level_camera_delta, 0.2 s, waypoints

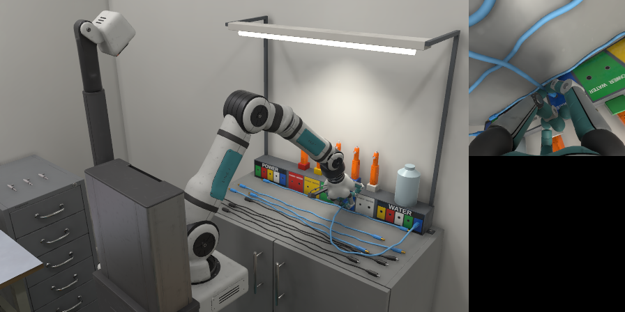R 366 832 1483, 32 88 35, 59 -48 65, 39, tips 0 28 100, 9 -2 144, 16 22 108, -16 22 108, -8 -2 144. Base. Camera 875, -1 39 92, 100 3 0

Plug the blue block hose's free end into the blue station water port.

R501499502500500500500t500500500i486501491m500500500r500500500l514501491 B500500500
